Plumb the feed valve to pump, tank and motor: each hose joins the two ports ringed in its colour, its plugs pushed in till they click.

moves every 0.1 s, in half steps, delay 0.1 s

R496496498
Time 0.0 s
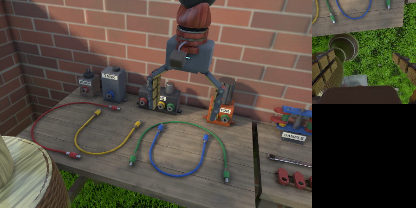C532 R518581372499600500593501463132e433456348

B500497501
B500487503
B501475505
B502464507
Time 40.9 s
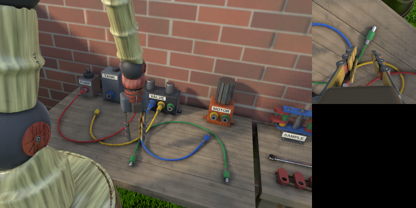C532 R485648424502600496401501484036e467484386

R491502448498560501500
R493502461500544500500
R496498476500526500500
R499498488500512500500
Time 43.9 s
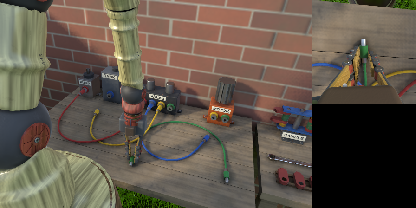C532 R484666419499600495402500519019e472497395

R502452499500496500500
R508434511500480500500
R516436523498458501500
R526452541498432501500
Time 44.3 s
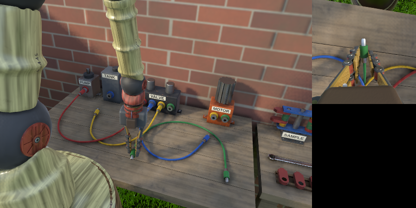C532 R486655422500600495400500503018e470489389

R536472555500414500500
R538486561500404500500
R538490561502400499500
R538490559502400499500
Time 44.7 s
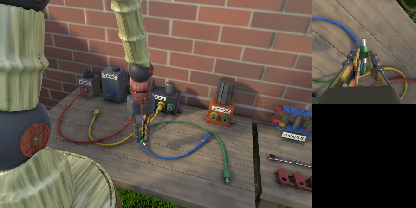C532 R493652435503600495420499439018e471489392

R537490557502400499500
R537490557502400499500
R538492559502400499500
R538492561502400499500
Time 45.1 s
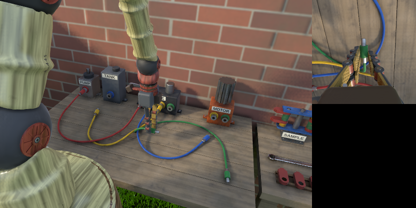C532 R501650447505600499482500402018e474492396

R537492560500400500500
R536490558500400500500
R537490560502400499500
R538496561502402499500
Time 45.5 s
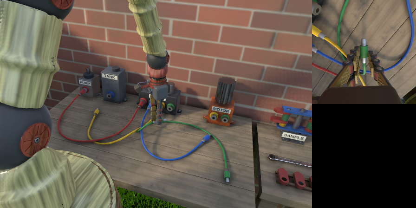C532 R509649461504600502553500415018e478496401

R536502562502406499500
R532514560500420500500
R527522557502438499500
R519528545502460499500
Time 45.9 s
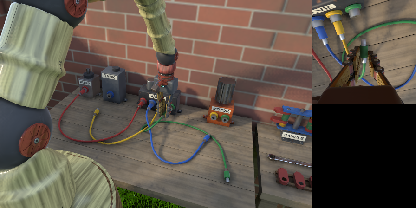C532 R517653474502600504591500459018e483505407

R510524532502478499500
R503512515
hold
hold
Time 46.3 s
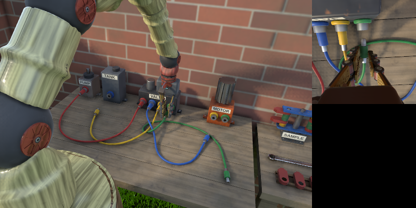C532 R518657479502600505595500468018e484510410

hold
R500496497500498500500
R500498500
R502498506500498500500
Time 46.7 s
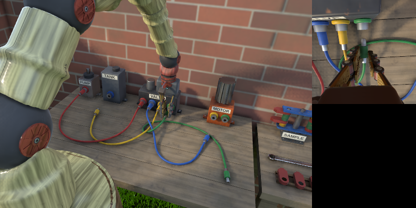C532 R518656479502600505595500469018e484510410

R504498512500498500500
R506496515500498500500
R507496517
R506496515
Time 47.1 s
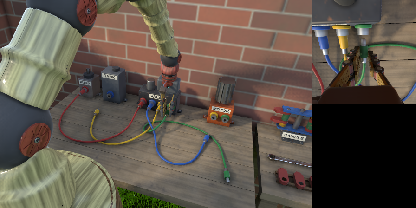C532 R519657482501600504595500470018e485512412

R505496518
R508494526503500500500
R512492535506500498500
R516492547509500496500
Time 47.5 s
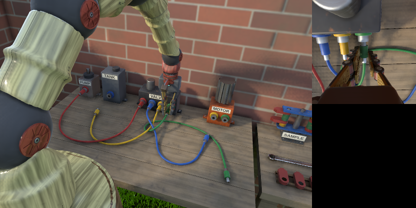C532 R521657486501600504595501470018e486515414

R517492552514500495500
R518490553
hold
hold
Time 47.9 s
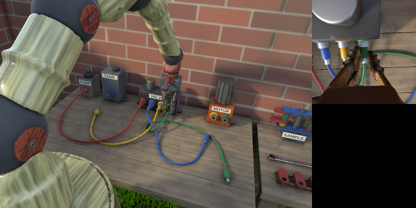C532 R521657487501600504595501470018e486519415

R514490541
R511490529509498496500
R507490517508498497500
R501492504503500498500
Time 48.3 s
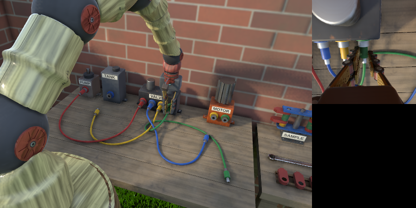C532 R521657487501600504595501470018e486518415

R498494494502500499500
R497494492
hold
hold
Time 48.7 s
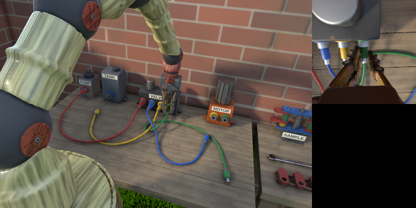C532 R521657487501600504595500470018e486515414

R497494492500500500518
hold
hold
R497494492
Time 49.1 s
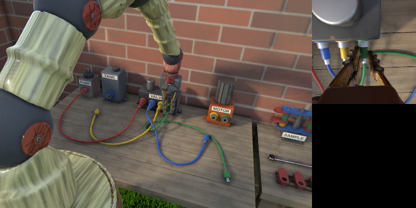C532 R521657487501600504595500470018e485515414

hold
hold
hold
hold
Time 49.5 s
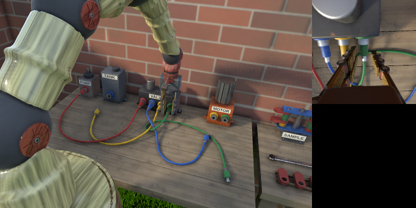C532 R521656486501600504595500470036e485515414

R499486496
R498460490
R510444476
R537446455502502499500
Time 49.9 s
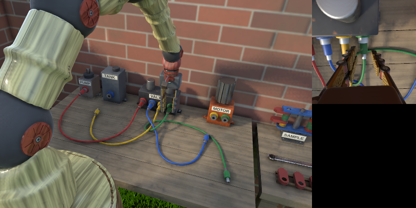C532 R522650484501600504595500470036e485510411

R567462436500504500500
R595482424500506500500
R608500417500506500500
R613506417500506500500
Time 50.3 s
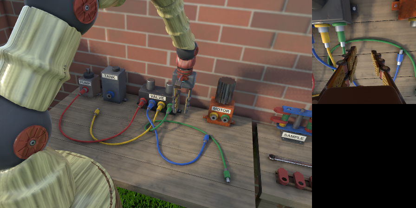C532 R540646469501600505594500466036e494505402

R602506422500506500500
R588506431499506498500
R569504445499506498500
R549502461
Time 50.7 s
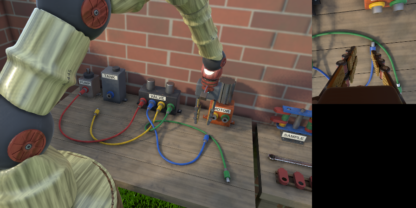C532 R559648455501600505593501462036e505507394

R527502476
R509498489
R500496497
hold
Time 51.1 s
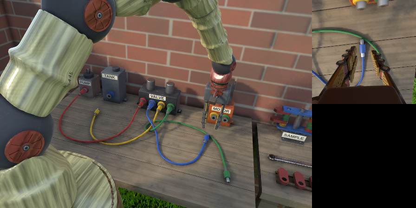C532 R563649451501600505592501462036e507508393

hold
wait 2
R494494499
hold
hold
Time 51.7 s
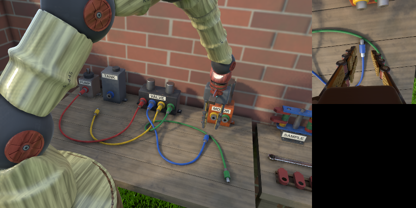C532 R563648452502600505592500462036e507507393

hold
hold
R494514495
R489532488
R485548486
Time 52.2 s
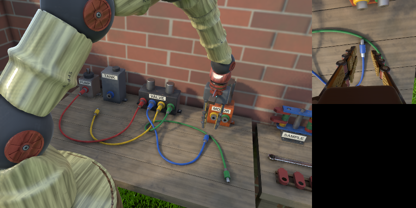C532 R562651451501600504592500462036e508509393

R486550488
R489550491
R494540495
R497528500502498499500
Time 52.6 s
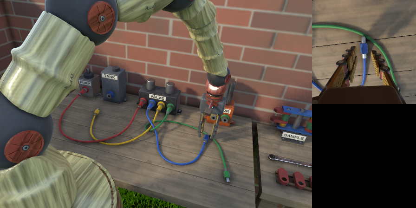C532 R560662449501600504592500462036e509515395

R496520498502498499473
R499510498
R499502498
hold
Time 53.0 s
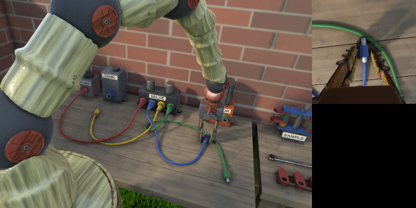C532 R560667449502600505593500463036e510518396

hold
hold
hold
hold
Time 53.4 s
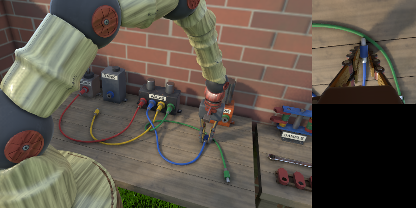C532 R560667449502600505593500463019e510518396

hold
R497474500
R494450499
R490426502
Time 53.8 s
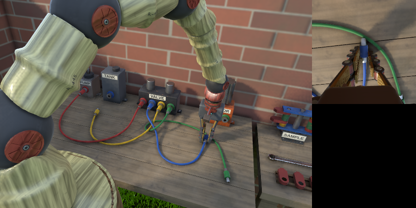C532 R560664449502600505593500463018e509514395

R475422506
R439436521
R400460535
R379482543
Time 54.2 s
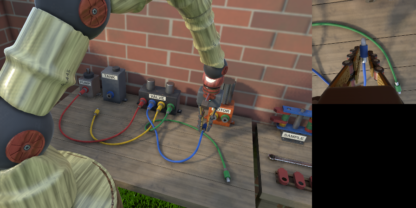C532 R552650452502600505593500463018e499503395

R377490544500498500500
R379494543
R379496543501498502500
R378498541
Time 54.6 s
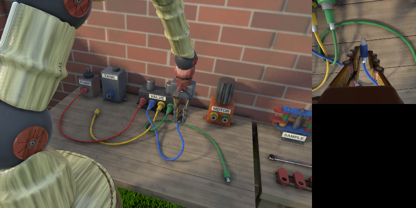C532 R526649462503600505593499463018e485499400

R379496543501498502500
R379494543
R379498543501498502500
R379498543
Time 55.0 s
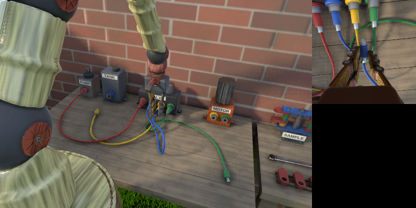C532 R500649472503600505594499465018e471498406

R379498543501498502500
R380496542
R380496542501498502500
R382496544
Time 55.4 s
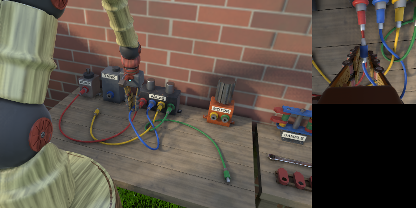C532 R474649482503600505594499466018e457499411

R383496545502498503500
R387500547
R395508549501498502500
R421518550501498502500
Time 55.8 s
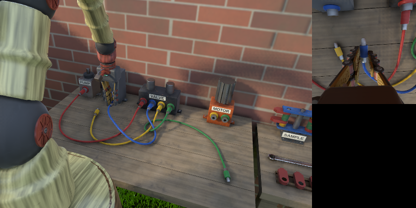C532 R449650492503600505594499467018e443504416

R449526553
R482528544
R505524531
R510510515
